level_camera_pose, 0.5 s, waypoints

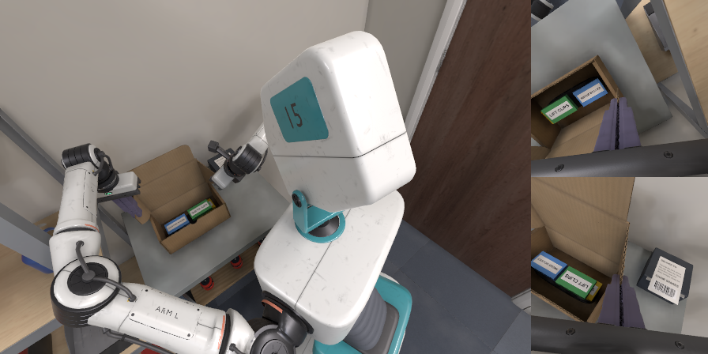R -251 604 579, -58 68 44, 56 -6 83, 2. L -474 580 434, -9 99 13, -97 -6 -23, 2. Base. Camera 762, -9 73 68, 99 12 0
R437651395442568544556494583002 L382645358491599513403494477002 B500500500

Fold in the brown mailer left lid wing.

R432652389459567562584501555000 L387646360490598515420501440000
